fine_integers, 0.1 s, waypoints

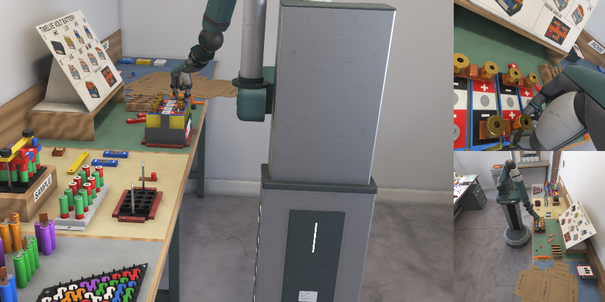R 386 384 953, 2 0 -100, 66 75 1, 14, tips 15 27 124, 15 67 125, 7 45 74. Base. Camera -1255 207 1431, 93 1 -37, 3 -100 4
38640,38407,95281,10985,29276,83,1423,1536,2689,12440,1538,6702,12533,659,4523,7354,0,0,0

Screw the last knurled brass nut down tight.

38630,38417,95274,11177,29288,-3,523,-73,3371,12396,3067,6012,12489,658,4426,7260,-3,0,4
